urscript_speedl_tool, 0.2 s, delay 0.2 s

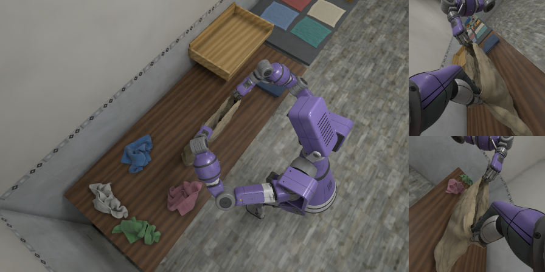R 222 1188 785, -22 96 17, -73 -5 -68, 0, tips 16 40 125, 22 52 126, 4 48 125, -13 47 121. L 17 1188 520, -21 96 17, -47 5 -88, 0, tips 15 -42 125, 22 -53 126, 3 -49 126, -12 -47 122. Base. Camera 1583, 2 91 41, 100 -2 0

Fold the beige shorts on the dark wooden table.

speedl(in_tool([0.001, 0.002, 0.007, 0.00, 0.00, 0.00]), a=5) # right
rq_move(255) # right
set_thumb([0.000, 0.000, 0.000]) # right
set_index([0.000, 0.000, 0.000]) # right
set_middle([0.000, 0.000, 0.000]) # right
set_ring([0.000, 0.000, 0.000]) # right
speedl(in_tool([0.000, 0.000, 0.005, 0.02, 0.02, -0.04]), a=5) # left
rq_move(255) # left
set_thumb([0.000, 0.000, 0.000]) # left
set_index([0.000, 0.000, 0.000]) # left
set_middle([0.000, 0.000, 0.000]) # left
set_ring([0.000, 0.000, 0.000]) # left
set_base([0.000, 0.000, 0.00])
